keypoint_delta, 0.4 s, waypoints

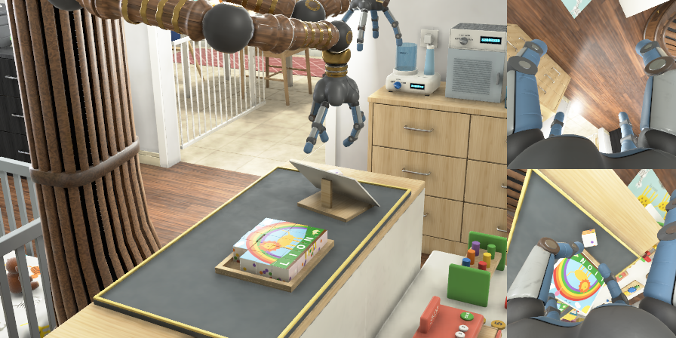R 203 648 1823, 0 100 0, 80 0 -60, 48, tips 0 -34 179, 146 0 158, 0 34 179, -142 0 161. L 384 512 2457, 0 100 0, -39 0 -92, 195, tips 0 110 179, 110 0 179, 0 -110 179, -110 0 179. Base. Camera 801, -1 37 93, 100 4 0

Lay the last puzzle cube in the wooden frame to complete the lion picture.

R503564501528499528474499475t500500500i500500500m500500500r497500497 L500500500501501500501500500 B500500500
